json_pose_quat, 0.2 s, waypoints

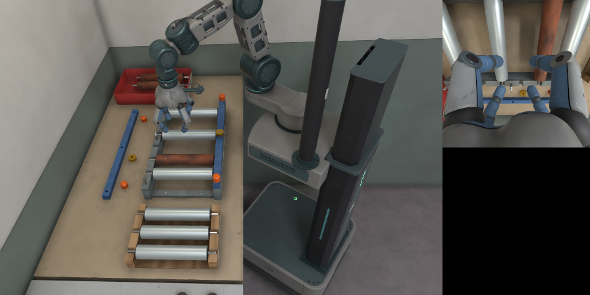R 365 307 157, 0 0 -100, 19 98 0, 70, tips 0 -44 158, 44 0 157, 0 45 157, -44 0 157. Base. Camera -333 914 933, 45 -54 -71, -80 -60 -5
{"arm": {"position": [0.365, 0.307, 0.157], "rotation": [0.002, 0.097, 0.995, 0.000], "gripper": 0.070, "thumb": [0.000, -0.044, 0.158], "index": [0.044, 0.000, 0.157], "middle": [0.000, 0.045, 0.157], "ring": [-0.044, 0.000, 0.157]}, "base": [0.000, 0.000, 0.000]}

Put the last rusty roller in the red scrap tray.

{"arm": {"position": [0.322, 0.338, 0.152], "rotation": [-0.001, 0.096, 0.995, 0.001], "thumb": [0.000, -0.044, 0.157]}}
